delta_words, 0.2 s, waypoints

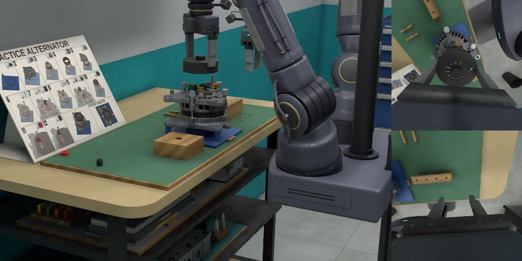R 185 383 2031, -1 100 0, 46 0 89, 60. L 15 313 1762, 0 100 0, 54 0 -84, 97. Base. Camera 547, 0 28 96, 100 -1 0

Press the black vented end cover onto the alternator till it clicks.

R right 0 L right 10 down 16 away 23 cw 1 close 10 B500500500
